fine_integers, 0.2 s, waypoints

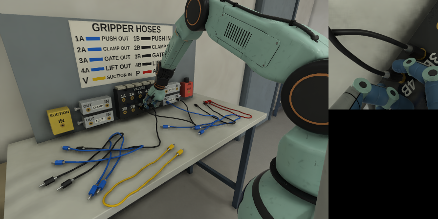R 696 -126 56, 45 1 -89, 89 0 45, 38, tips 0 29 102, 21 11 146, -26 11 146. Base. Camera -57 398 413, 72 -59 -37, -63 -77 -1
69572,-12603,5615,19603,19684,4762,3777,0,2851,10206,2074,1141,14564,-2636,1076,14569,0,0,0

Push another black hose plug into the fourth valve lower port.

68985,-12623,5710,19599,19679,4767,3395,0,2851,10202,2018,1149,14545,-2074,1118,14623,-6,14,0
